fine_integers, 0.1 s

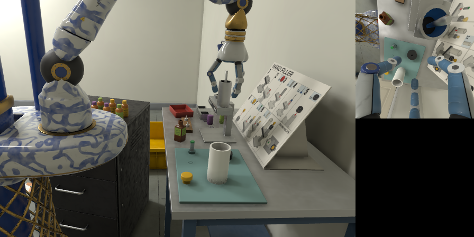R 545 34 1019, 0 1 -100, 94 -33 -1, 63, tips 0 -40 147, 34 20 147, -34 20 146. Base. Camera 296 -801 1234, 11 93 -35, 99 -9 5
54544,3385,101918,-25555,-18097,-81,6316,0,-4030,14672,3395,1960,14678,-3396,1965,14628,0,0,0

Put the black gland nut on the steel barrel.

54074,729,96395,-22877,-21374,-57,6720,0,-4173,14666,3590,2050,14666,-3591,2079,14616,13,-7,0
